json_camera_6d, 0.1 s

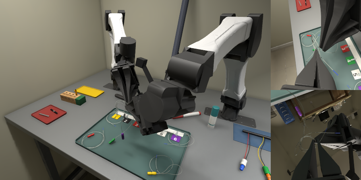R -22 41 494, -2 66 -75, 96 -20 -21, 8. L -22 50 466, -62 38 68, 75 2 67, 0. Camera 422, -1 -89 -46
{"right": {"position": [-0.022, 0.041, 0.494], "rotation": [0.290, 0.726, 0.624, 0.957, -0.204, -0.207], "gripper": 0.008}, "left": {"position": [-0.022, 0.050, 0.466], "rotation": [-0.234, -0.926, 0.295, 0.745, 0.024, 0.666], "gripper": 0.000}}

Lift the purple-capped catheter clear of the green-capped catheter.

{"right": {"position": [-0.023, 0.043, 0.494], "rotation": [0.290, 0.725, 0.625, 0.957, -0.202, -0.209], "gripper": 0.008}, "left": {"position": [-0.022, 0.050, 0.467], "rotation": [-0.234, -0.926, 0.295, 0.745, 0.024, 0.666], "gripper": 0.000}}
